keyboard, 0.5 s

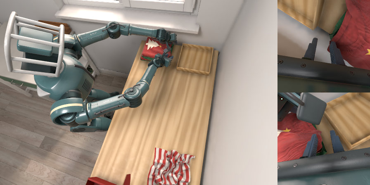R 85 946 722, 52 53 67, 80 -4 -60, 33. L 123 940 846, 44 81 39, -90 38 22, 33. Base. Camera 1045, -13 89 43, 99 14 0

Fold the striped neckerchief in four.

R> d11 r26 s19 k2 e1 L> d10 r27 s17 k4 e2 l4
